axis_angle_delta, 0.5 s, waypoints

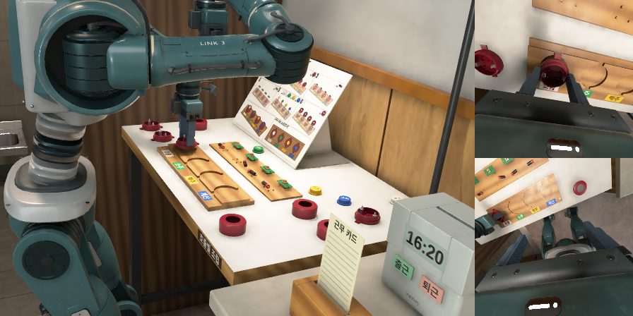R 288 19 331, 0 0 -100, 0 -100 0, 110. L 301 320 54, 0 1 -100, 17 -99 -1, 51. Base. Camera 40 -1090 575, 26 89 -37, 96 -26 7

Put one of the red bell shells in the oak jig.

right position: 0.0 0.0 0.0
left position: 0.1 0.1 -1.7; rotation: -1.00 0.02 -0.01 0.5; gripper: 4.3
